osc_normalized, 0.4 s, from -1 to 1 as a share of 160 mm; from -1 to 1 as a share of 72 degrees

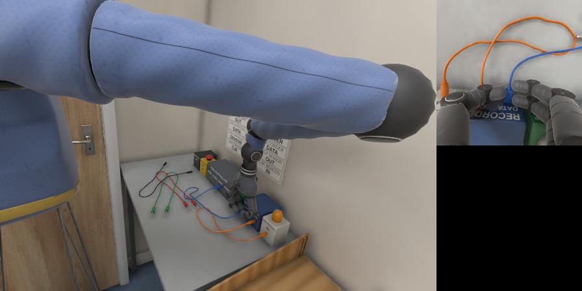R 678 -205 41, -2 2 -100, 13 99 2, 9, tips 0 -17 158, 15 13 160, -15 16 160. Base. Camera 103 -672 612, 62 69 -37, 76 -64 9

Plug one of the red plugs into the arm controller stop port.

[-0.251, 0.281, 0.165, 0.003, -0.017, -0.123, 0.65, 0.000, -0.044, -0.001, 0.000, 0.044, -0.001, 0.000, 0.036, -0.001, 0.000, 0.000, 0.000]
